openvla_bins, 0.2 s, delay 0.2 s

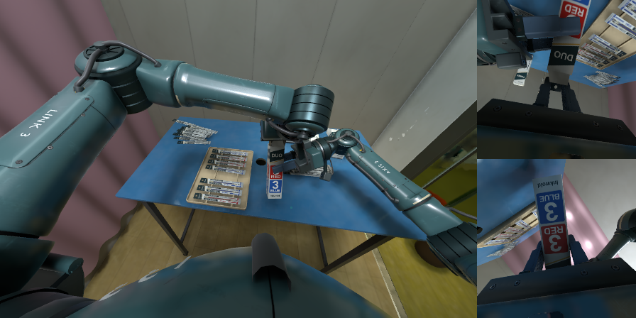R 110 20 484, -94 33 11, 2 37 -93, 43. L 107 -63 452, 0 4 100, -100 3 0, 22. Base. Camera 473, 0 -72 -70

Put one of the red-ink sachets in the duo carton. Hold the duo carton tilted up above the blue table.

128 127 128 127 128 128 91 128 128 128 128 128 128 62 128 128 128
